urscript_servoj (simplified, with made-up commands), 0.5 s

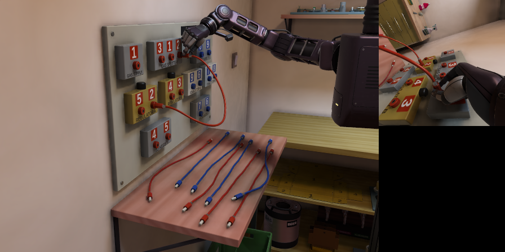R joints 87 60 -61 80 115 -64 -69, 585 -257 418, 56 12 -82, 16 95 25, 6, tips 19 27 104, 13 52 106, 6 38 53, -9 36 47, -18 35 43. Torso joints 821. Base. Camera 298 962 547, 21 -93 -30, -98 -22 0
servoj([1.5188, 1.0473, -1.0617, 1.3936, 2.0035, -1.1235, -1.2113])
rq_move(237)
set_thumb([0.019, 0.027, 0.104])
set_index([0.013, 0.052, 0.106])
set_middle([0.006, 0.038, 0.053])
set_ring([-0.009, 0.036, 0.047])
set_little([-0.018, 0.035, 0.043])
set_torso([0.821])
set_base([0.000, 0.000, 0.0000])

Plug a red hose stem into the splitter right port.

servoj([1.4898, 1.1131, -1.0519, 1.5173, 2.0005, -1.0845, -1.1538])
rq_move(235)
set_thumb([0.019, 0.027, 0.103])
set_index([0.013, 0.055, 0.105])
set_middle([0.006, 0.038, 0.055])
set_little([-0.018, 0.035, 0.044])
set_base([0.000, 0.000, -0.0001])
